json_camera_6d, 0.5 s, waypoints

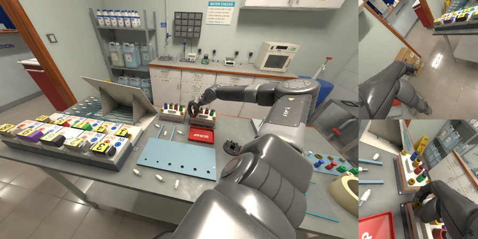R 89 -31 778, -3 78 63, -63 -51 59, 13, tips 9 34 123, 24 59 124, 6 64 125, -10 41 57, -22 41 51. L -538 299 -156, -3 78 63, 75 44 -50, 96, tips 15 12 123, 21 -106 124, 4 -106 125, -13 -107 122, -28 -104 102. Base. Head -48 38. Camera 538, 3 -77 -63
{"right": {"position": [0.089, -0.031, 0.778], "rotation": [-0.779, 0.373, -0.504, -0.626, -0.507, 0.592], "gripper": 0.013, "thumb": [0.009, 0.034, 0.123], "index": [0.024, 0.059, 0.124], "middle": [0.006, 0.064, 0.125], "ring": [-0.010, 0.041, 0.057], "little": [-0.022, 0.041, 0.051]}, "left": {"position": [-0.538, 0.299, -0.156], "rotation": [0.666, -0.456, 0.591, 0.745, 0.437, -0.503], "gripper": 0.096, "thumb": [0.015, 0.012, 0.123], "index": [0.021, -0.106, 0.124], "middle": [0.004, -0.106, 0.125], "ring": [-0.013, -0.107, 0.122], "little": [-0.028, -0.104, 0.102]}, "base": [0.000, 0.000, 0.000], "head": [-0.841, 0.655]}

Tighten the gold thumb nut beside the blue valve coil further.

{"right": {"position": [0.089, -0.033, 0.780], "rotation": [-0.771, 0.380, -0.510, -0.635, -0.505, 0.584], "gripper": 0.025, "thumb": [0.010, 0.026, 0.123], "index": [0.025, 0.066, 0.124], "middle": [0.006, 0.071, 0.125], "ring": [-0.010, 0.040, 0.059], "little": [-0.021, 0.040, 0.054]}, "left": {"position": [-0.537, 0.299, -0.155], "rotation": [0.666, -0.455, 0.591, 0.745, 0.437, -0.504], "gripper": 0.096, "thumb": [0.015, 0.012, 0.123], "index": [0.021, -0.106, 0.124], "middle": [0.004, -0.106, 0.125], "ring": [-0.013, -0.107, 0.122], "little": [-0.028, -0.104, 0.102]}, "base": [0.000, 0.000, 0.000], "head": [-0.840, 0.655]}
